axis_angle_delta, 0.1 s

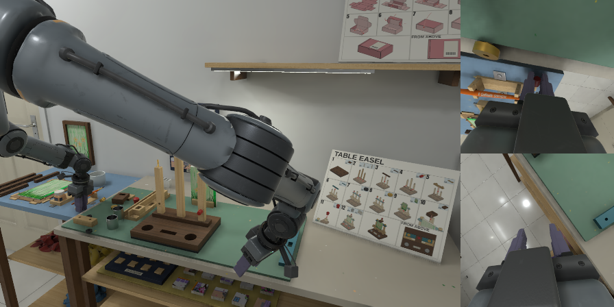R 512 -233 101, 0 53 -85, 100 0 0, 49. L 391 620 -3, -7 13 -99, -90 -44 0, 15. Base. Camera 3 -685 605, 67 68 -29, 71 -70 0

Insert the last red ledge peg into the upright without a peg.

right position: 0.0 0.0 0.0; rotation: 0.26 0.57 -0.78 0.1
left position: 0.1 -0.2 1.2; rotation: 0.99 -0.12 0.11 0.1; gripper: 0.0
base: 0.0 0.0 0.0
